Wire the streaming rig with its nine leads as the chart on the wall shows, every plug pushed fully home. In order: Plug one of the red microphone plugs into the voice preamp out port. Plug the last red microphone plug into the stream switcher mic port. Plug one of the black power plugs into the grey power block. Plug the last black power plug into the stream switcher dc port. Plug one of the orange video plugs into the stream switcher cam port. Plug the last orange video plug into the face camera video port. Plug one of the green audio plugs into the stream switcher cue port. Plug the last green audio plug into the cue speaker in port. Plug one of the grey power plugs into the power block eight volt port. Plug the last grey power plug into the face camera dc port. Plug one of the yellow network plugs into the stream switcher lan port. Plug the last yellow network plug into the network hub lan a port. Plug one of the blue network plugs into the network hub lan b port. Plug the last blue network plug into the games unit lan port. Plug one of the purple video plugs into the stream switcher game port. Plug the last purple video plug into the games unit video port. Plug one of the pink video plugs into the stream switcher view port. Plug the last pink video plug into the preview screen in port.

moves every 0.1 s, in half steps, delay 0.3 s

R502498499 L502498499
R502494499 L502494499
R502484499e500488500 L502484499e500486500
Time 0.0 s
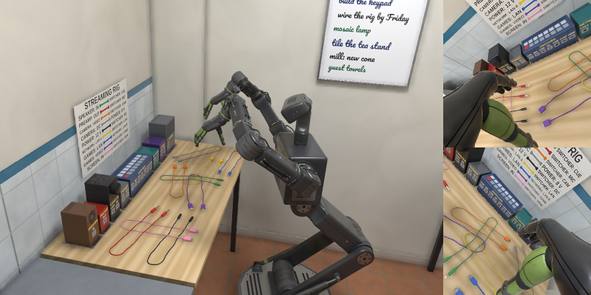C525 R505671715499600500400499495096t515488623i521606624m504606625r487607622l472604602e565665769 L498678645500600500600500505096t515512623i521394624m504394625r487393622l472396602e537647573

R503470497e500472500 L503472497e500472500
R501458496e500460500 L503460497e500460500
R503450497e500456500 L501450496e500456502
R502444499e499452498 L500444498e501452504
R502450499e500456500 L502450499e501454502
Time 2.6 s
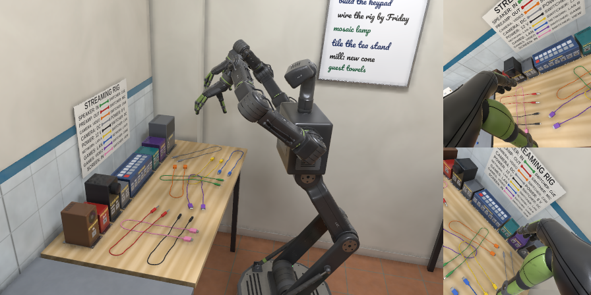C525 R506633715499600500400499495096t515488623i521606624m504606625r487607622l472604602e565627769 L498640645500600500600500505096t515512623i521394624m504394625r487393622l472396602e537609572

R499502471482502498500
R498502463474502498500
R496502456468504497500
R497502450463504493500
R499500444457506490500
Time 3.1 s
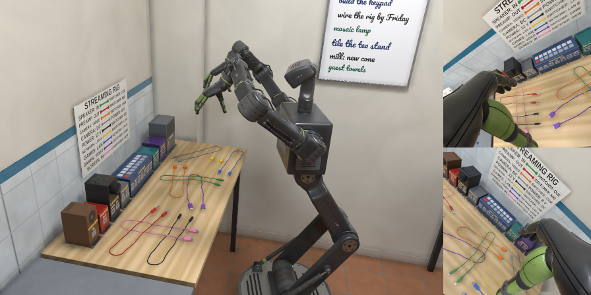C525 R504634710500599489400500496096t515488623i521606624m504606625r487607622l472604602e565627769 L498640645500600500600500505096t515512623i521394624m504394625r487393622l472396602e537609573

R499496440450508486500
R498492436444510483500e488528506
R501484434437512479500e487532505
R503476435432514474500
R502466437428516467500
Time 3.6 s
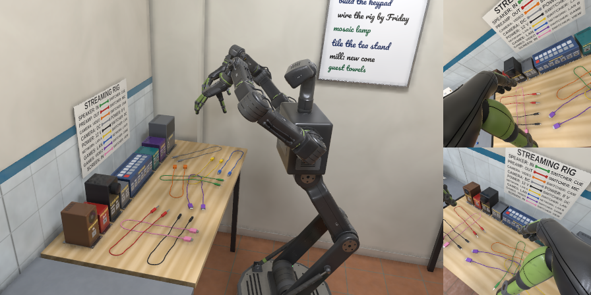C525 R503634695507587452400508500096t515488623i521606624m504606625r487607622l472604602e563631770 L498640645500600500600500505096t515512623i521394624m504394625r487393622l472396602e537609573

R501460445425516460500
R496452454421516453500e493532504
R492444465416518446500e494540507
R484438482414518439500e498538508
R476436498411518432500e503532507
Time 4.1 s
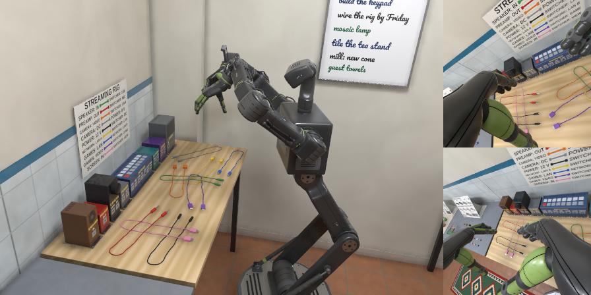C525 R503625677516536408408538499096t515488623i521606624m504606625r487607622l472604602e561638771 L498640645500600500600500505096t515512623i521394624m504394625r487393622l472396602e537609573

R468440515408516425500e504534507
R458446531405514421500e506536508
R448456547404512416500e505534505
R454476541411502414500e501528502
R468494521419492414500e498524501
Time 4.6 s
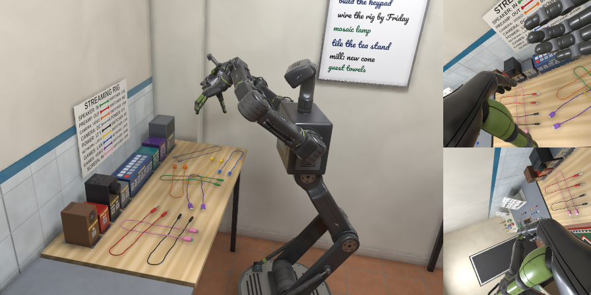C525 R496606676496451413442572462096t515488623i521606624m504606625r487607622l472604602e560647773 L498639645500600500600500505096t515512623i521394624m504394625r487393622l472396602e537609573

R475508509422484412500e492524498
R476518505422480412500e492524498
R476526507422478412500e492522498
R470540503421476408500
R458566494416474401500
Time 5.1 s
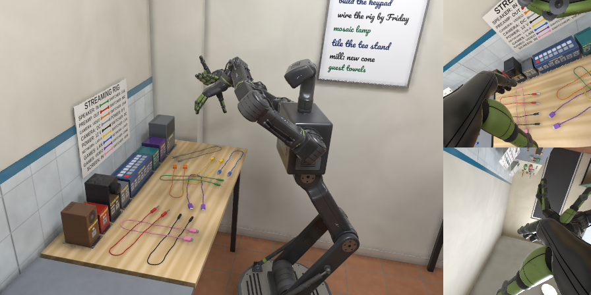C525 R483602686442427464499545411096t515488623i521606624m504606625r487607622l472604602e561654774 L498639645500600500600500505096t515512623i521394624m504394625r487393622l472396602e537609573

R448596484414474392500
R450618478415476388500
R461630473416480386500
R473638475419486387500
R483644484425492388500
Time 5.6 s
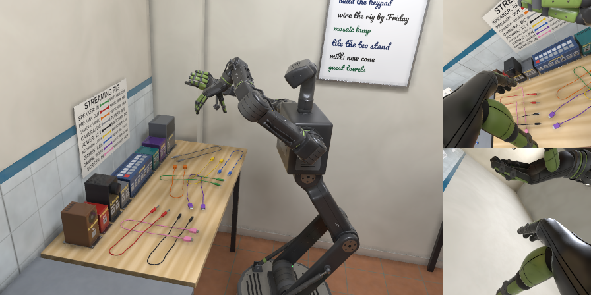C525 R470622686403487482522456413096t515488623i521606624m504606625r487607622l472604602e556663771 L498639645500600500600500505096t515512623i521394624m504394625r487393622l472396602e537609573

R494646488431496392500e507552489
R509644488436500395500e511556488
R523638483440502396500e513554487
R536628478443502399500e515550487
R547618476447504401500e519548488
